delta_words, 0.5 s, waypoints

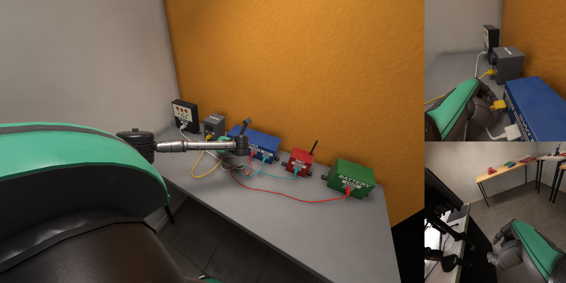R 696 313 66, 62 63 47, 50 15 -86, 10, tips 15 29 124, 15 65 125, 7 44 74, -10 40 66, -21 39 60. L 67 505 569, 32 80 51, 85 -1 -52, 6, tips 15 -34 124, 15 -65 125, 6 -45 63, -10 -43 56, -22 -42 51. Base. Head 43 38. Camera 552, -2 64 77, 100 3 0

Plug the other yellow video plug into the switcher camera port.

R right 0 open 1t500500500i500499500m500500500r500500500l500500500 L right 1 away 2 close 6t502486495i502514496m500500500r500500500l501500500 B500500500
